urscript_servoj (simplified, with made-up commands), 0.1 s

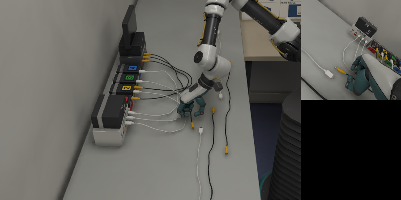R joints -7 130 121 -111 45 -75, 453 -350 873, 8 10 -99, 76 -65 0, 7, tips 17 31 107, 18 63 108, 7 43 74, -10 41 66, -22 39 60. Torso joints 193. Base. Camera 1246 391 1815, -50 -61 -62, -73 68 -8
servoj([-0.1171, 2.2727, 2.1170, -1.9457, 0.7806, -1.3170])
rq_move(235)
set_thumb([0.017, 0.031, 0.107])
set_index([0.018, 0.063, 0.108])
set_middle([0.007, 0.043, 0.074])
set_ring([-0.010, 0.041, 0.066])
set_little([-0.022, 0.039, 0.060])
set_torso([0.193])
set_base([0.000, 0.000, 0.0000])

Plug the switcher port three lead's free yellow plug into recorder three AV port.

servoj([-0.1420, 2.3069, 2.1119, -1.9489, 0.7536, -1.2848])
set_index([0.018, 0.062, 0.108])
set_middle([0.006, 0.043, 0.073])
set_little([-0.021, 0.039, 0.060])
set_base([0.000, 0.000, -0.0001])
